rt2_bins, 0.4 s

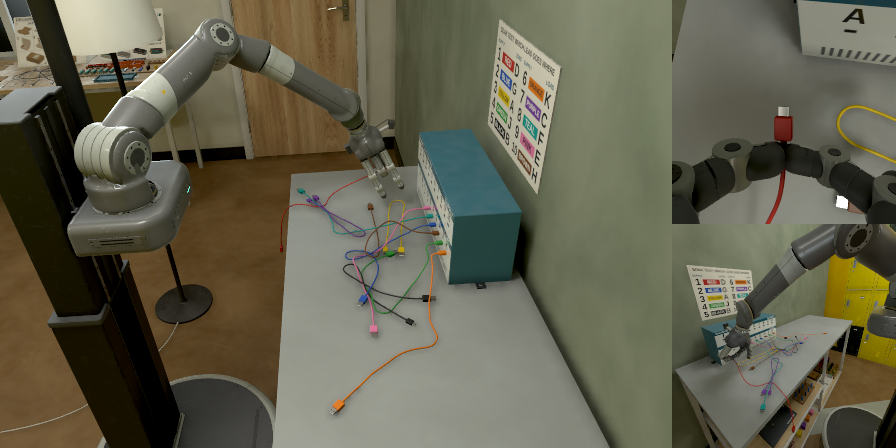R 674 478 92, 42 20 -89, 14 -98 -15, 0, tips 0 -11 159, 30 95 176, 0 8 161, -30 95 176. Base. Camera 510 -1015 893, 0 83 -55, 100 -4 -5

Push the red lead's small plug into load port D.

0 126 113 164 157 102 107 255 128 128 128 128 128 128 128 129 128 128 128 128 128 128 128
